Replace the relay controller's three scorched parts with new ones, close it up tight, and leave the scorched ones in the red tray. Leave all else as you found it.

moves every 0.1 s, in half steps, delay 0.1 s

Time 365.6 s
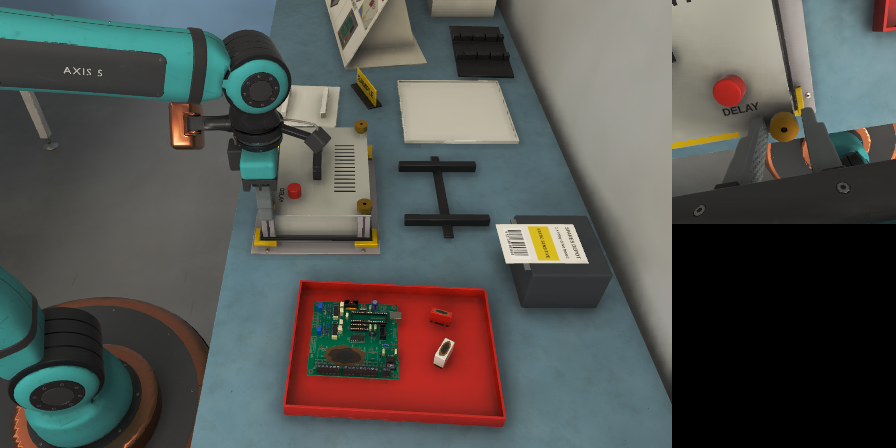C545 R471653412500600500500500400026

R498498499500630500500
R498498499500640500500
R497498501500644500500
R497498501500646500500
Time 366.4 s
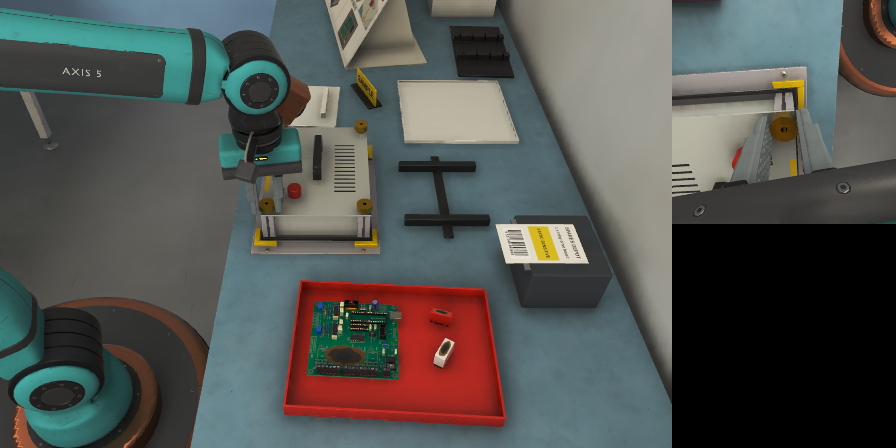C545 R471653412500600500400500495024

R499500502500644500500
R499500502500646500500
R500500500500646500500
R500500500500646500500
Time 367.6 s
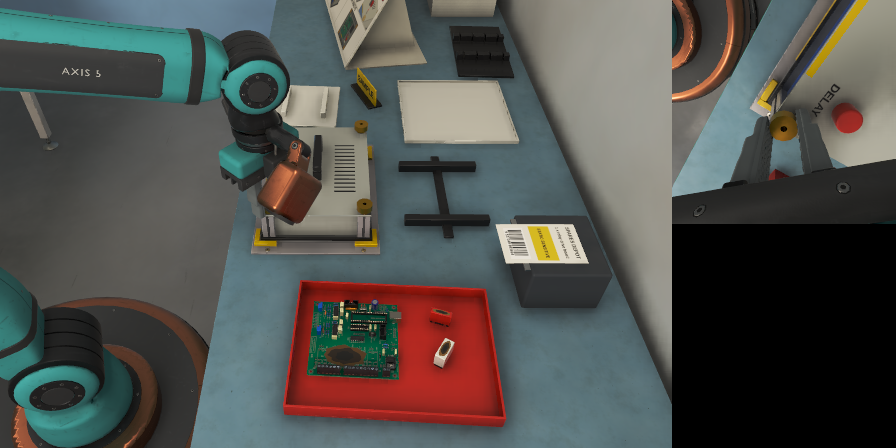C545 R471653412500600500576500565023

R498500499500650500500
R498500499500650500500
R499500502500640500500
R499498502500602500500
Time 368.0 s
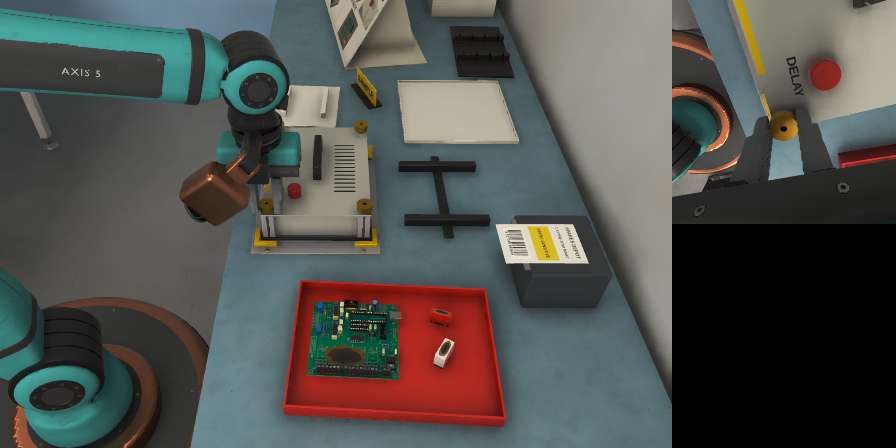C545 R471653412500600500597499477024

R500498500500558500500
R498498499
hold
hold
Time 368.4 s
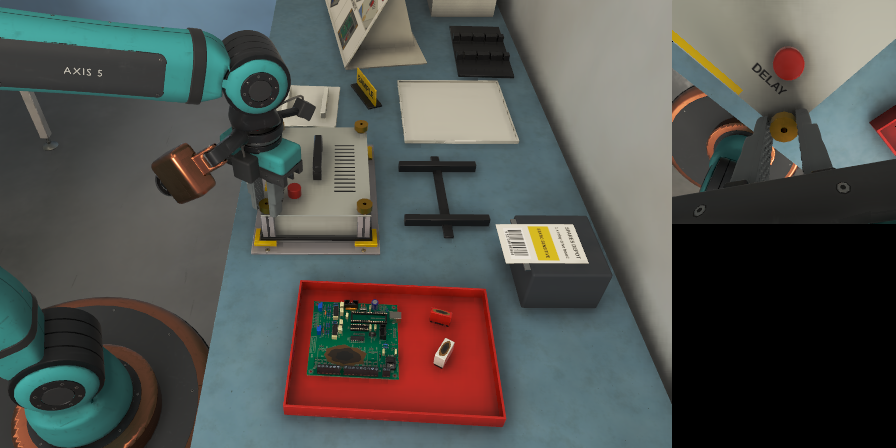C545 R471653412500600499584500446023

hold
R498498499500542500500
R498498499500574500500
R498498499500574500500
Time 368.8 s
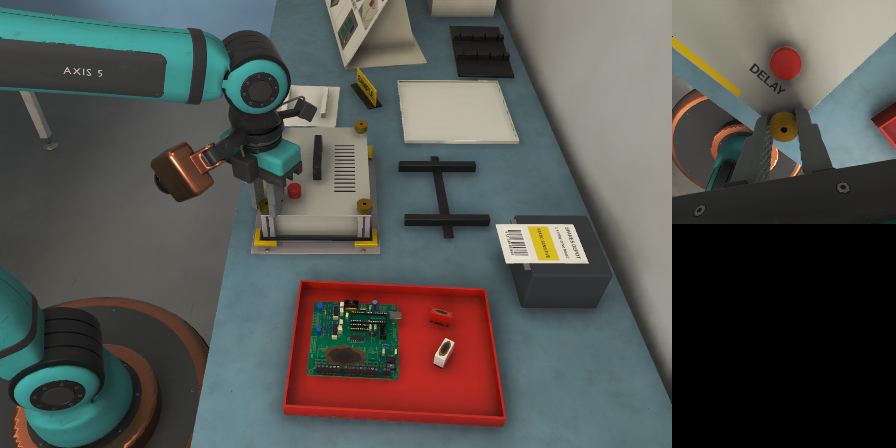C545 R471653412500600499579500439023

hold
R498498499501518498500
hold
hold
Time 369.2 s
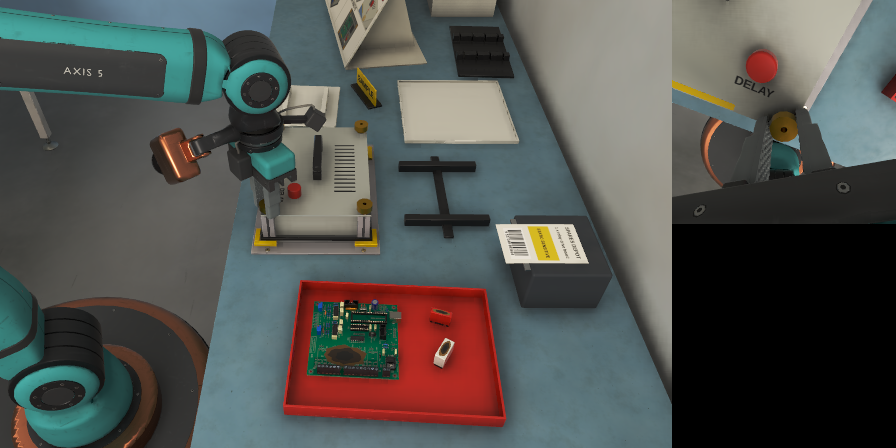C545 R471653412500600500560500420024

R498498499500502500500
R498498499500502500521
hold
hold
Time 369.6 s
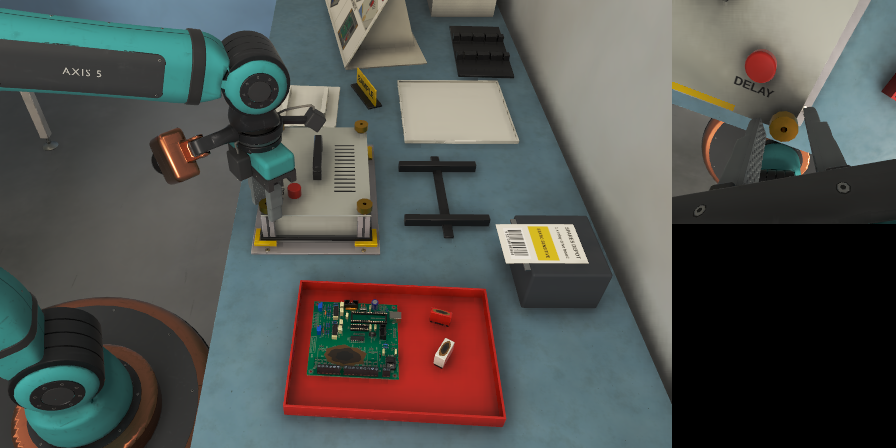C545 R471653412500600500559500419044

R498498499500500500500
R498484499
R498456499
R500424500
R497402501
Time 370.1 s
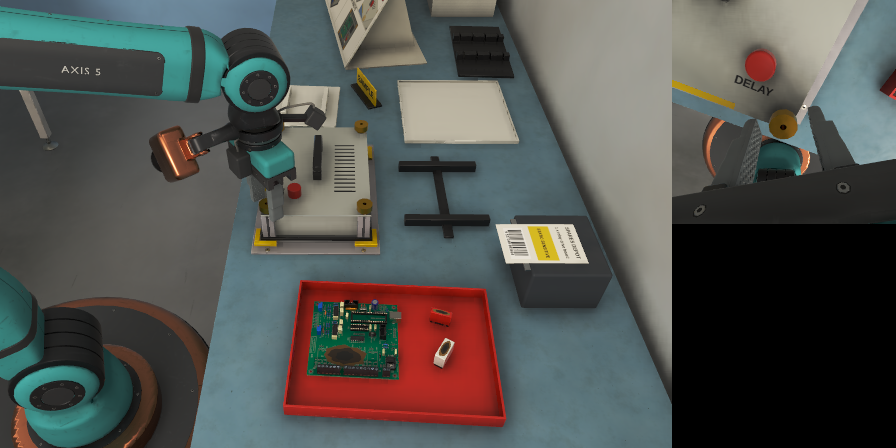C545 R471650412500600500559500419044

R499392502
R497386501
R498390499
R498402499
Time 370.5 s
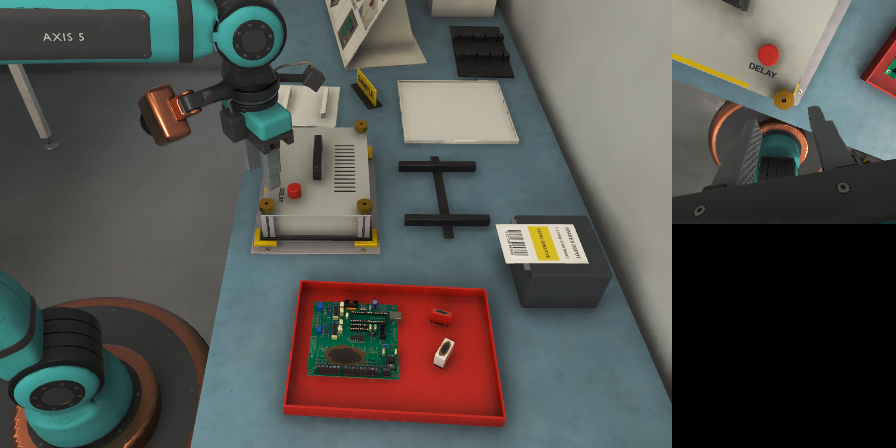C545 R471634412500600500559500419044

R498428499
R500458500
hold
hold
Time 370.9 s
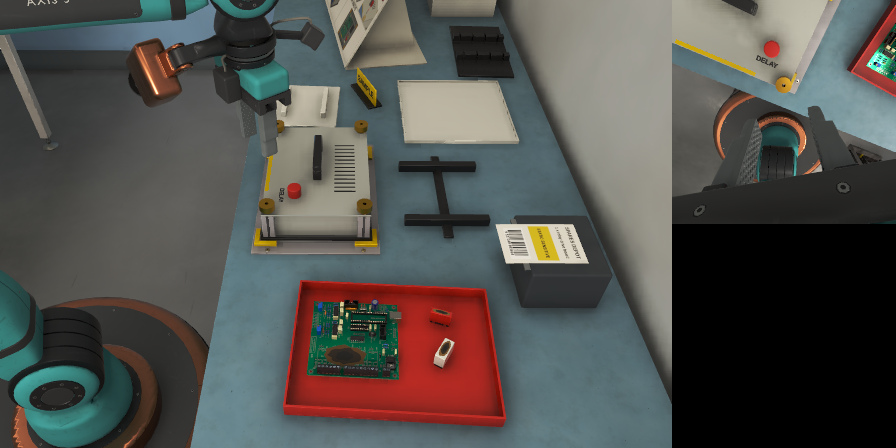C545 R471621412500600500559500419044

hold
hold
hold
hold
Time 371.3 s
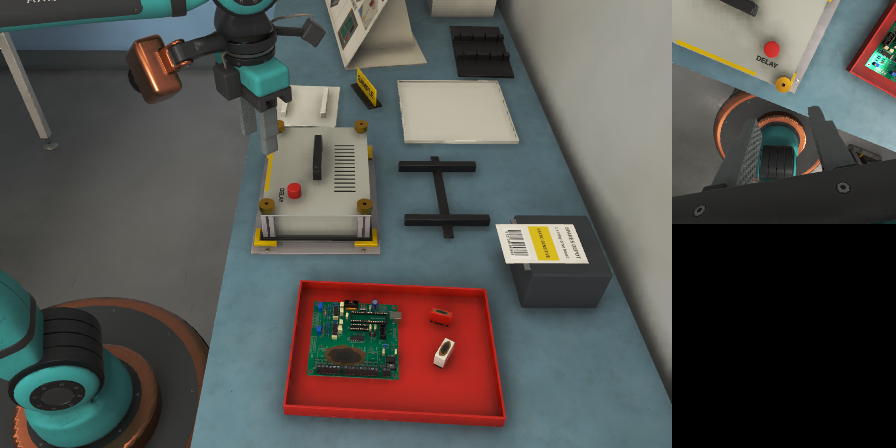C545 R471621412500600500559500419044

hold
hold
hold
hold
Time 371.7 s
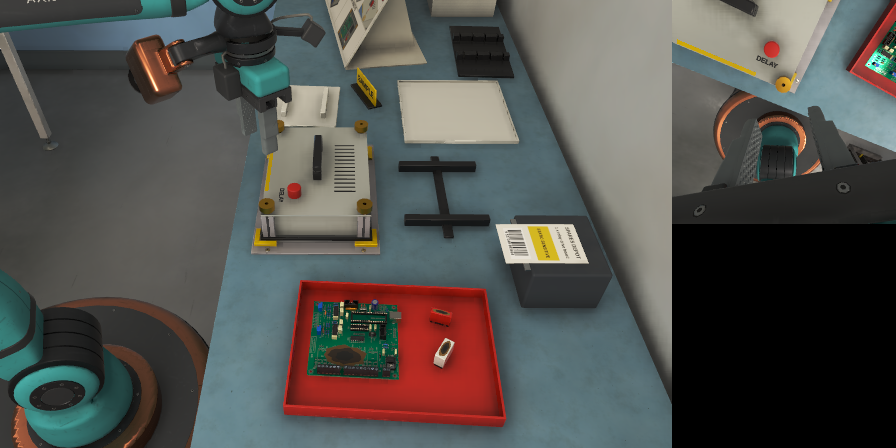C545 R471621412500600500559500419044

done
